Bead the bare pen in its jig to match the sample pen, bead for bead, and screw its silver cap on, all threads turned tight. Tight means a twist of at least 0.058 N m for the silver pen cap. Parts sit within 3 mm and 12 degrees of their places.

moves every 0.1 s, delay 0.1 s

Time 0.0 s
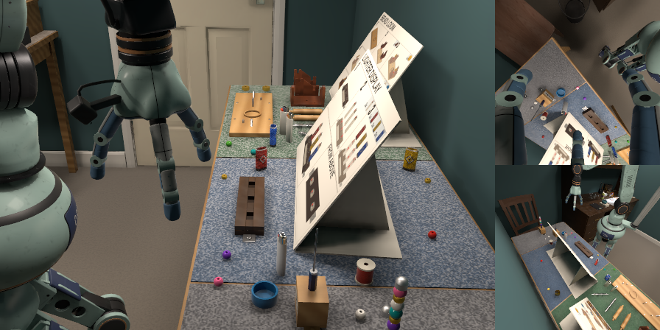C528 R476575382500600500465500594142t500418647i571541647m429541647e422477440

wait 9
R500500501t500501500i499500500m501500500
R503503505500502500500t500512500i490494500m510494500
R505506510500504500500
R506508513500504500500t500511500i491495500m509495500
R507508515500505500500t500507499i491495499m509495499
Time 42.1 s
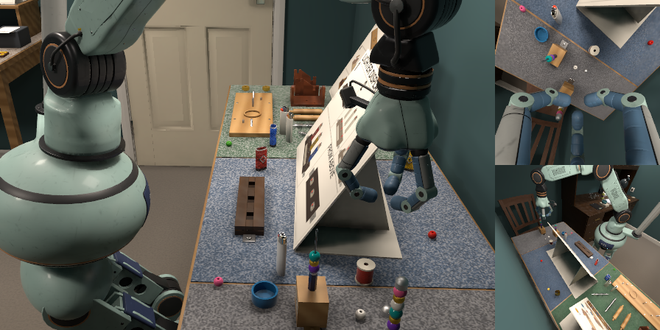C528 R552585385500600500600500501022t500481632i517510632m483510632e484500437

B534506500
B521504500
hold
hold
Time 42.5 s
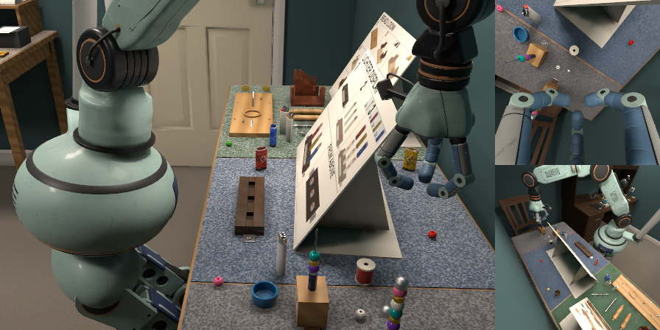C528 R564585392500600500600500501022t500481632i517510632m483510632e499500446

hold
hold
hold
hold
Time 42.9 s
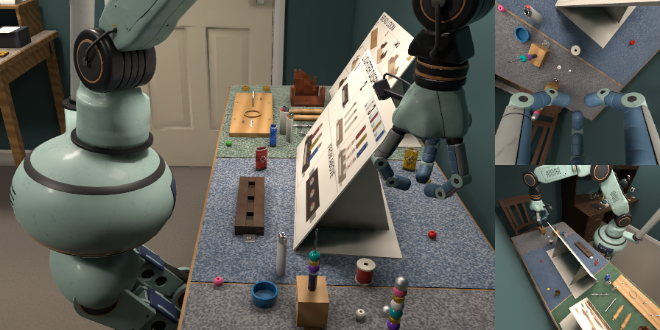C528 R562585391500600500600500501022t500481632i517510632m483510632e498500445

hold
R494504497500504500500
R489508495500509500500
R487511494500514500500
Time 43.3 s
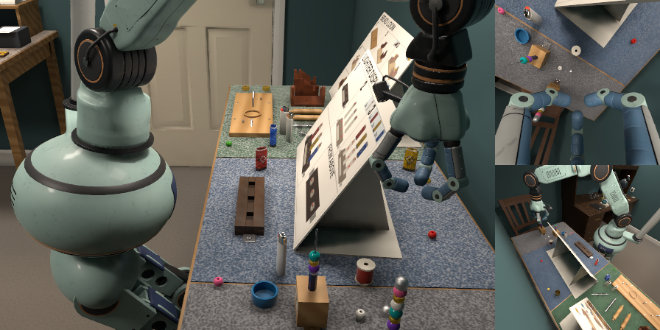C528 R561587391500600500600500497022t500481632i517510632m483510632e498500445

R486513494500516500500
R487514494500517500500
R489514495500517500500
R491515496500518500500
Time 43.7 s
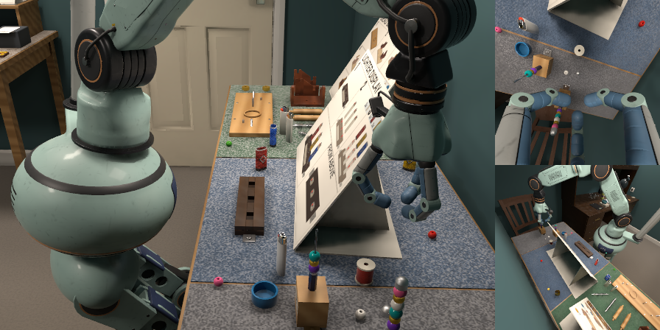C528 R555592388500600500596500473022t500481632i517510632m483510632e496499444

R492515496500518500500
R493514496500517500500
R493514497500517500500
R494514498500517500500
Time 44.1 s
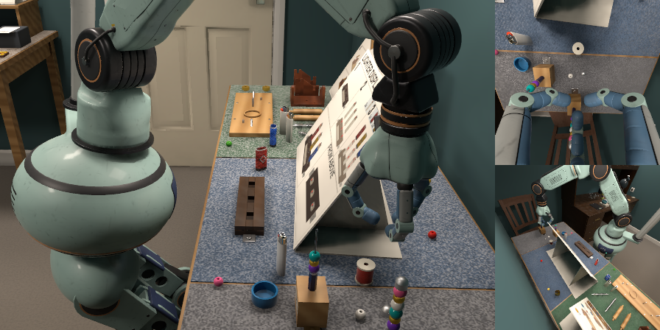C528 R552599386500600501586500448022t500481632i517510632m483510632e496500443

R495515498500517500500
R496515498500517500500
R496515498500517500500
R497516498500517500500
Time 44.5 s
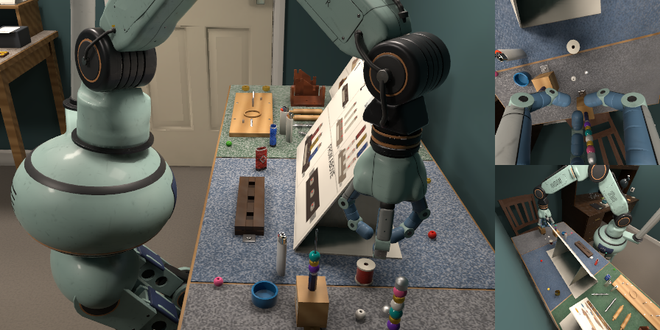C528 R550605386500600501569500428022t500481632i517510632m483510632e496501441

R497516499500517500500
R498516499500517500500
R498517499500517500500
R498520499500517500500
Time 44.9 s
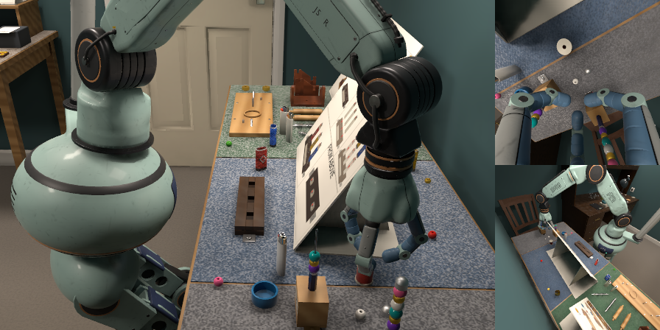C528 R549612385500600501548501412022t500481632i517510632m483510632e498504439

R498521499500517500500
R499521500500516500500
R499522500500514500500
R500518500499509500500
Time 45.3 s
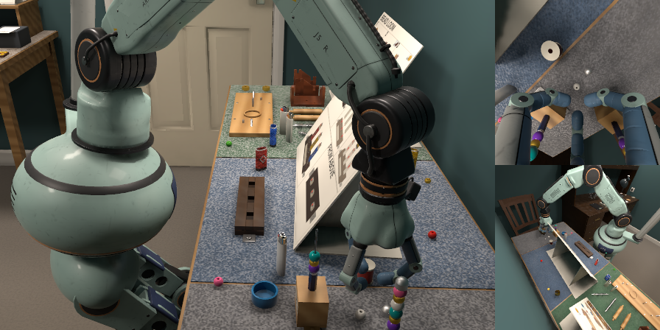C528 R548621385500600501525501403022t500481632i517510632m483510632e500507437

R500511500
R500505500
hold
hold
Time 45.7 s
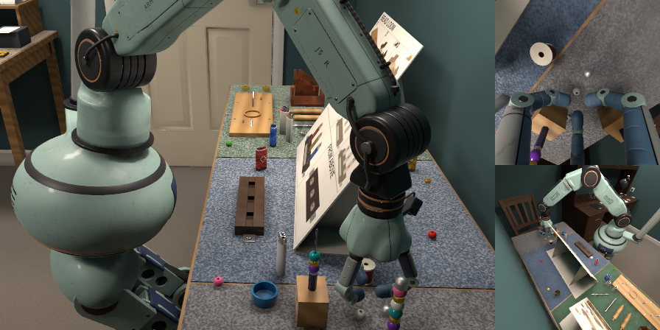C528 R548626385500600500520500402022t500481632i517510632m483510632e501510436

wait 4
R499506499
R498513499
R498519499
R498522499
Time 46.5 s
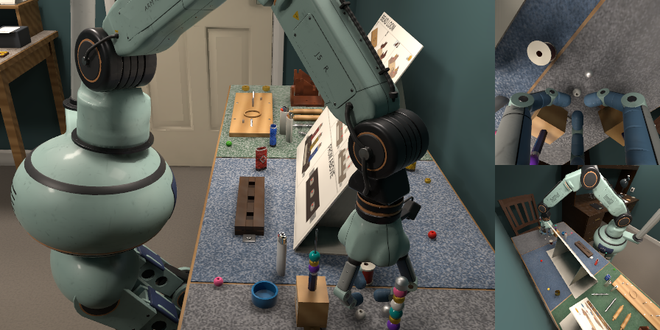C528 R547629384500600500520500402022t500481632i517510632m483510632e502511435

R499520499
R500515499
R500510500
R500506500
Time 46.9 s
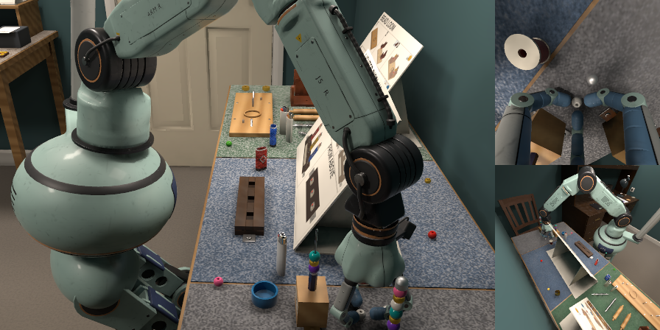C528 R547637384500600500520500402022t500481632i517510632m483510632e504516432

R500503500
hold
hold
Rt500505500i496498500m504498500
hold
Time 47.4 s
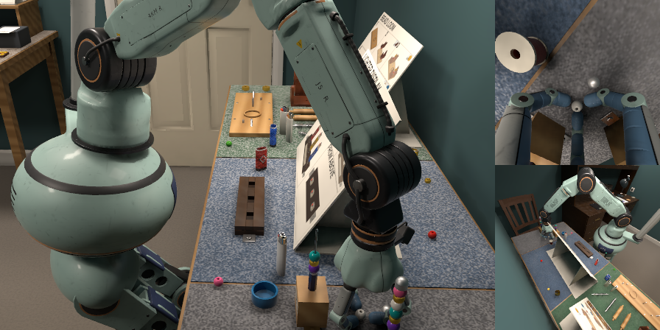C528 R547638384500600500520500402022t500481632i516510632m483510632e504517432

Ri496498500
Rt500504500i496497500m504498500
Ri496497500m504498500
Rt500500499i499499499m501499499
Rt500501498i497498497m504498497
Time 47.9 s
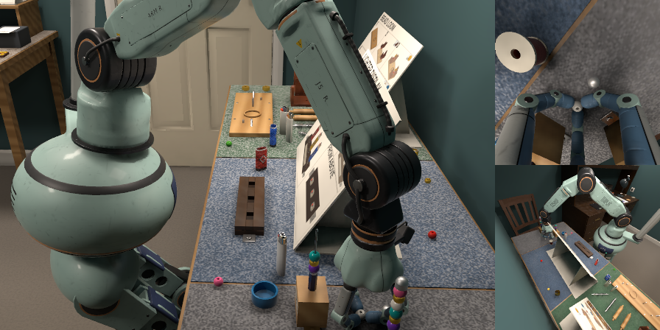C528 R547638384500600500520500402012t500486633i512507633m487507633e504517432

hold
Rt500503498i496497497m504497497
Rt500503499i496498498m504497498
hold
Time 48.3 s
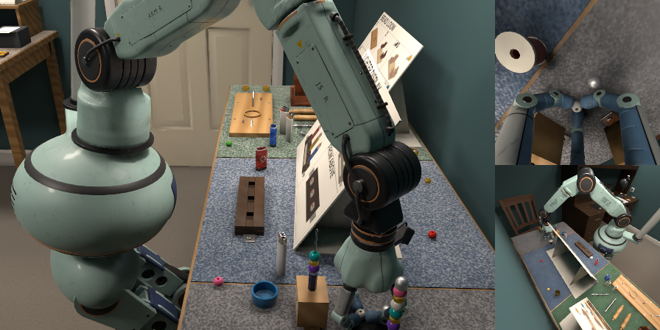C528 R547639384500600500520500402012t500486632i512507632m488507632e504517432

hold
R500494500
R500487500
R500478500
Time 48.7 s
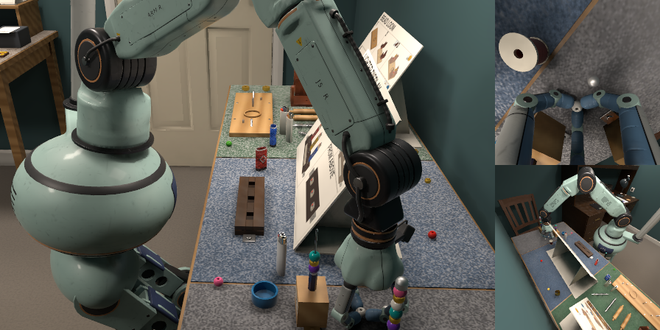C528 R547637384500600500520500402012t500486632i512507632m488507632e504516432

R500471500
R499462499
R498456499
R495451500
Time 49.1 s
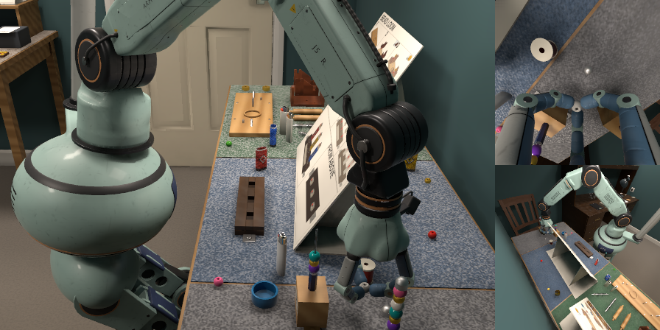C528 R547623384500600500520500402012t500486632i512507632m488507632e501509435

R491448500
R483450501
R476454502
R473462503
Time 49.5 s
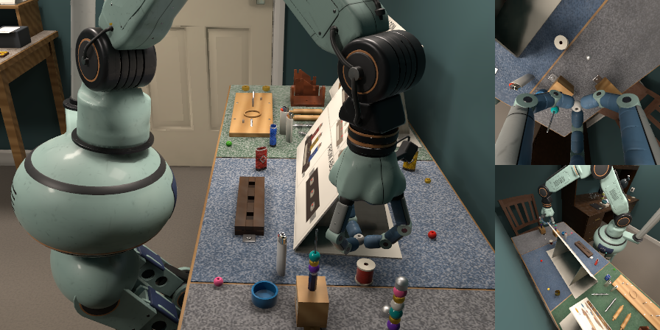C528 R541601384500600500520500402012t500486632i512507632m488507632e493498441

R473470504
R477482504
R482492503
R490502501
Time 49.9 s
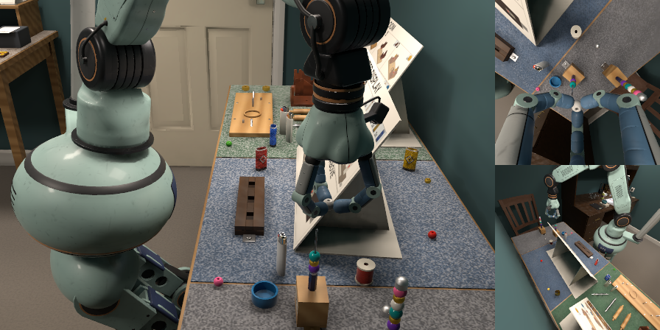C528 R529590386500600500520500402012t500486632i512507632m488507632e483488448

R497507500
R500506500
hold
hold
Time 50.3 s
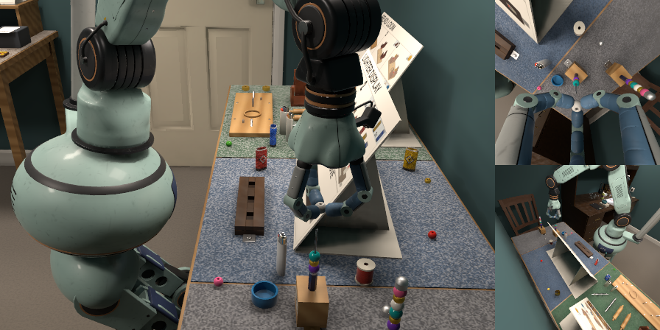C528 R529592386500600500520500402012t500486632i512507632m488507632e483488448

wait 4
R499507500
R499514500t500503498i497497498
R499516501
R499514500
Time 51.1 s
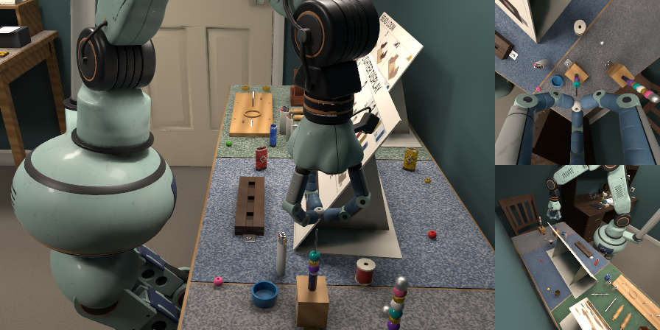C528 R528595386500600500520500402012t500486632i512507632m488507632e484489447

R499511500
R500508500
R500510500
R500514500
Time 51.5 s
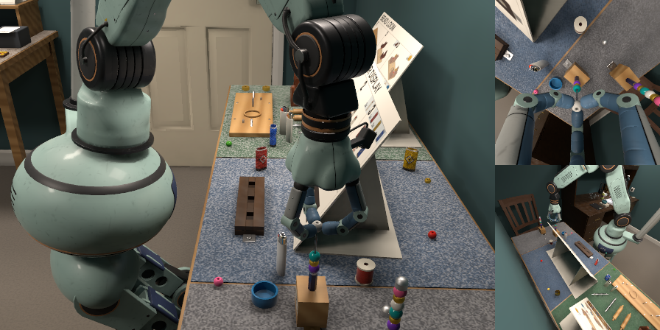C528 R528600386500600500520500402012t500486632i512506632m488507632e485490445

R500518500
R500519500
R500514500
R500508501
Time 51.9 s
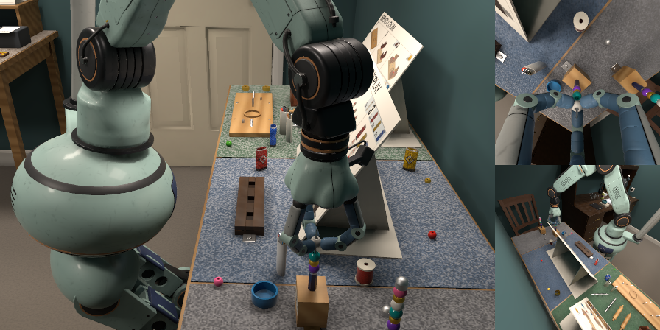C528 R528607386500600500520500402012t500486632i512506632m488507632e487493443

R500503500
R500501500
hold
hold
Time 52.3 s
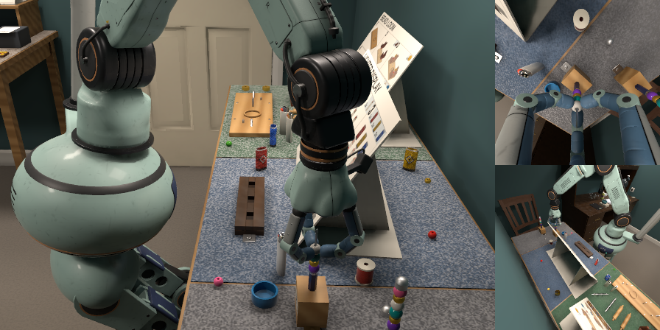C528 R528609386500600500520500402011t500486632i512506632m488507632e488494442

hold
hold
Rt500502499i498499499m502498499
Rt500500499i499500500m501500500
Rt500498500i502501500m498501500
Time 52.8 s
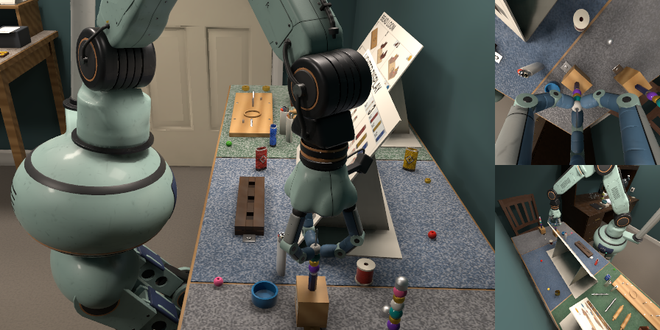C528 R528609386500600500520500402012t500486632i512507632m488507632e488494442

Rt500496500i504502500m496502500
hold
hold
Rt500499500m498501500
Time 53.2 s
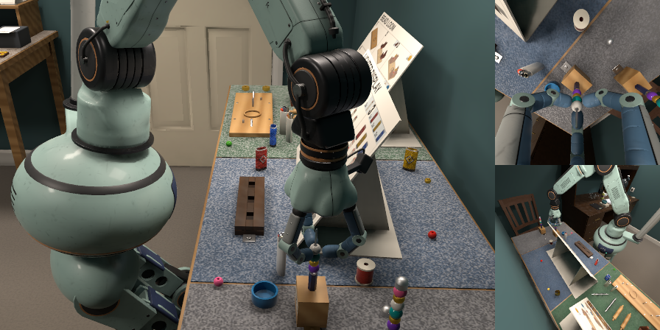C528 R528609386500600500520500402020t500482632i516509632m484509632e488494442

Rt500499500i501501500
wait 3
R500492500
R500483500
R500473500
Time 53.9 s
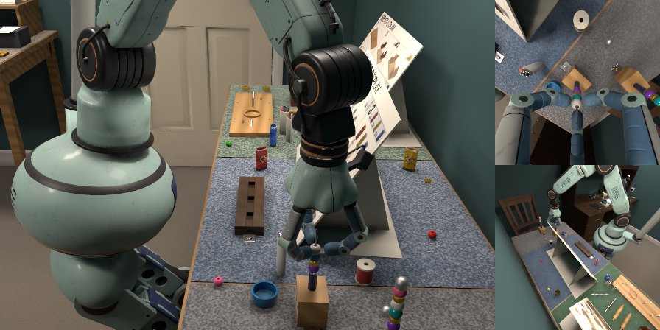C528 R528607386500600500520500402022t500481632i517509632m483509632e487493443

R500465501
R503459505501497500500
R507457509501493500500
R511455514500489500500
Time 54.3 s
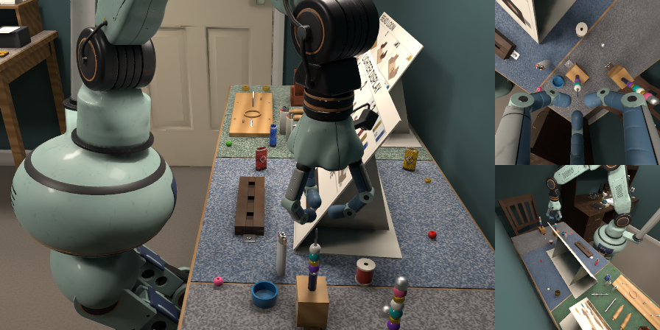C528 R529591387500600500523500403022t500481632i517509632m483509632e483488448

R515453519500486500500
R519457525500484500500
R523463530500483501500
R528471536501482501500
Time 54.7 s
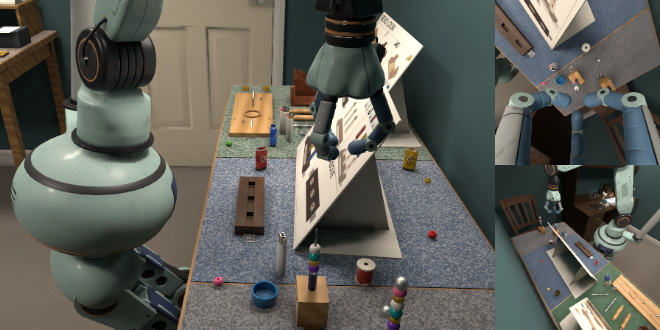C528 R536571397500600500544499410022t500481632i517509632m483509632e479483457

R531481538501482500500
R532490540501481500500
R531496540501481500500
R532499541500481499500
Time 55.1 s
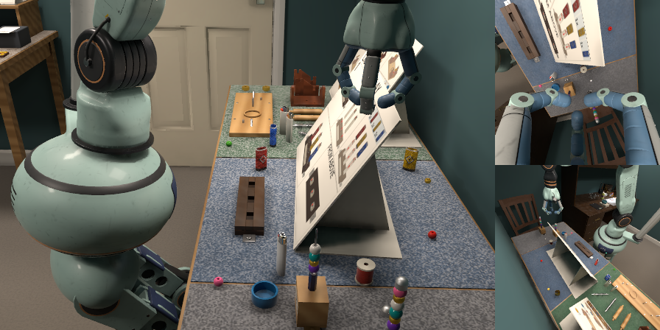C528 R549564414499600500567500426022t500481632i517509632m483509632e481482464

R533501543500481499500
R533501544501482500500
R532501543501483500500
R532501544501483499500
